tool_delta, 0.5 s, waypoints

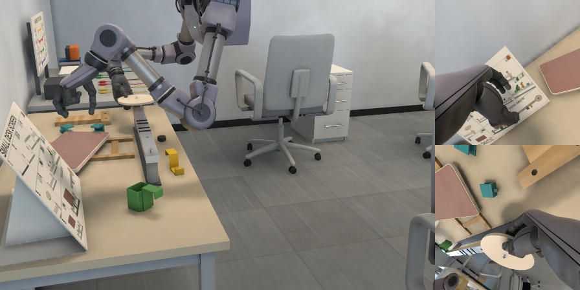R -378 451 1846, 53 3 -85, -6 100 0, 2, tips 15 46 123, 22 64 124, 5 63 125, -12 42 56, -28 40 51. L -388 344 1241, 0 100 0, 97 0 23, 52, tips 15 -13 124, 24 -80 125, 5 -81 126, -11 -40 66, -27 -37 60. Base. Camera 1336, 0 34 94, 100 1 0

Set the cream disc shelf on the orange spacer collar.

R500506500500500500498t502517492i500495498m500490496r500500500l500499501 L500500500500500500501t500500500i500500500m500500500r500500499l500500500 B500500500
